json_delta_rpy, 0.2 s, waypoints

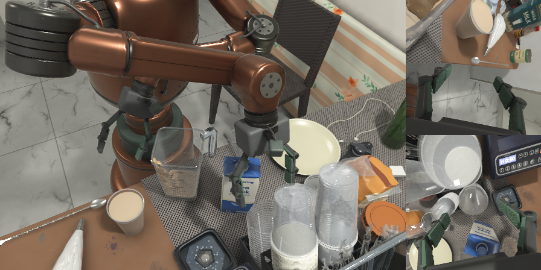R 638 -359 250, 28 -19 -94, -57 -82 0, 116. L 213 -373 132, -6 -66 -75, -62 -57 55, 103. Camera 710 -765 894, -32 56 -76, 87 50 0

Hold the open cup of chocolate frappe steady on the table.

{"right": {"position": {"x": -0.1, "y": 0.2, "z": -0.4}, "rotation": {"roll": 0.1, "pitch": 0.0, "yaw": 0.1}}, "left": {"position": {"x": 14.0, "y": -28.3, "z": -20.4}, "rotation": {"roll": -5.9, "pitch": -17.1, "yaw": 0.9}}}
